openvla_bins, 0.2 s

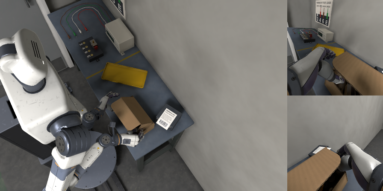R -20 193 1354, 45 -33 83, 87 36 -33, 0, tips 15 38 124, 20 54 126, 4 50 125, -12 47 121, -27 49 110. L -149 44 1422, 75 8 65, 15 95 -28, 86, tips 15 4 125, 21 -97 126, 3 -97 125, -13 -98 122, -28 -98 106. Base. Camera 2230, 2 -43 -90

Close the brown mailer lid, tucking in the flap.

128 128 128 128 128 128 0 128 128 128 128 128 128 128 128 128 128 128 128 128 128 128 114 129 119 128 128 128 228 128 128 128 128 128 128 128 128 128 128 128 128 128 128 128 128 128 128
